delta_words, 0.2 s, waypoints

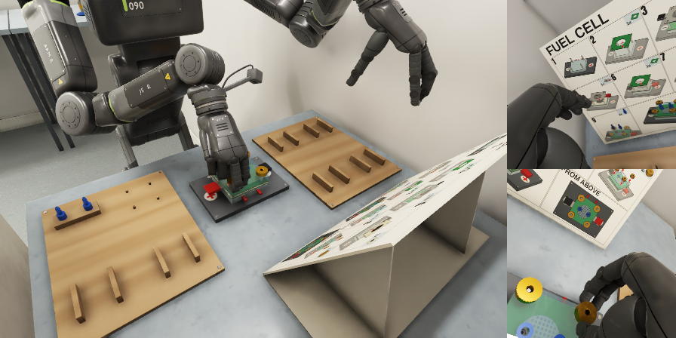R -30 384 427, 1 100 1, 43 0 -90, 17, tips 13 30 124, 24 62 125, 6 62 125, -10 43 56, -22 41 51. L 241 211 490, -1 100 0, -80 0 59, 96, tips 15 12 123, 21 -106 124, 4 -106 125, -13 -107 122, -28 -105 102. Base. Camera 446, 2 64 77, 100 -3 0

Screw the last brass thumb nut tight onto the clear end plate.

R right 0 cw 13 close 14t503516496i499492497m500494497r500500500l500500500 L right 0 tipaway 0t500500500i500500500m500500501r500501500l500500500 B500500500
